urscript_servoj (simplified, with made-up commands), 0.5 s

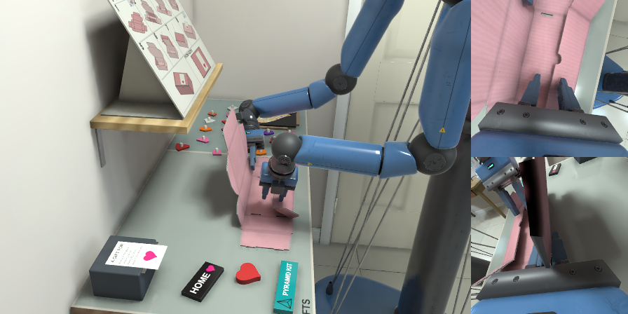R joints 11 13 59 60 -92 77, 470 -97 49, -2 88 -47, 99 -5 -14, 14. L joints -11 -9 100 26 -80 97, 395 54 42, 10 -46 -88, -99 1 -12, 37. Torso joints 771. Base. Camera 443 1093 704, 5 -88 -47, -100 -6 1
right: servoj([0.1966, 0.2191, 1.0271, 1.0426, -1.6079, 1.3391])
right: rq_move(216)
left: servoj([-0.1990, -0.1495, 1.7369, 0.4496, -1.3993, 1.6938])
left: rq_move(156)
set_torso([0.771])
set_base([0.000, 0.000, 0.0000])

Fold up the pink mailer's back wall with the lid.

right: servoj([0.1935, 0.2295, 1.0043, 1.0375, -1.5967, 1.3339])
right: rq_move(254)
left: servoj([-0.2032, -0.1490, 1.7109, 0.4478, -1.3717, 1.6865])
set_base([0.000, 0.000, -0.0001])
